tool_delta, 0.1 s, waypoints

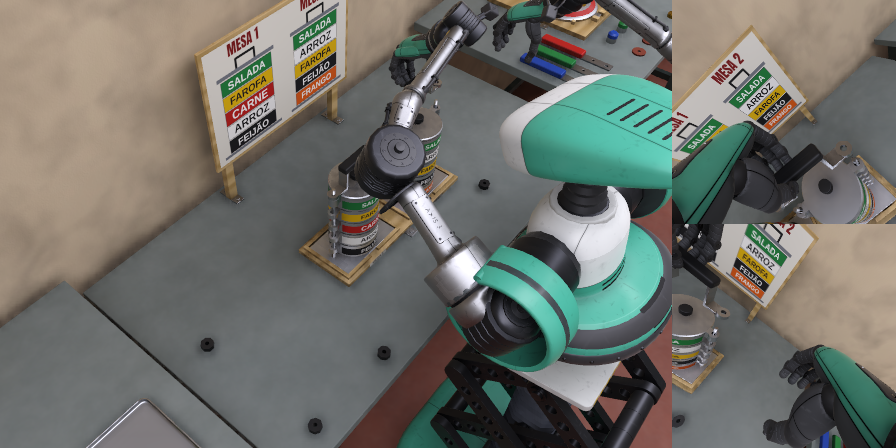R 396 870 1235, 0 100 0, -77 0 64, 56, tips 15 11 125, 21 82 125, 4 82 125, -12 83 122, -27 84 109. L 172 866 1126, -1 100 1, 66 2 -75, 19, tips 15 -29 125, 20 -64 126, 4 -62 125, -13 -60 122, -28 -59 109. Base. Camera 1201, 0 76 65, 100 0 0

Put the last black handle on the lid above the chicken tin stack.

R500501501500500500501t500501500i500500500m500500500r500499500l500500500 L500502504500500500486t498481494i500510497m500507497r501503499l500500500 B500500500
